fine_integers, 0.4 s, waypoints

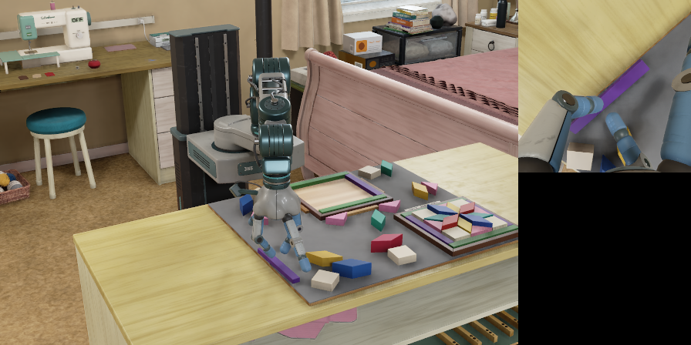R 679 -181 56, 0 0 -100, -3 100 0, 12, tips 0 -16 158, 124 0 138, 0 16 158, -124 0 138. Base. Camera 1927 -815 825, -83 40 -38, 44 90 -3
67937,-18071,5571,431,-31369,21,1247,0,-1582,15769,12401,0,13815,0,1565,15770,-12385,0,13830,0,0,0

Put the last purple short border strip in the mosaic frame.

67902,-18160,3840,426,-31365,20,1286,0,-1561,15737,12408,0,13765,0,1588,15792,-12362,0,13837,15,0,2
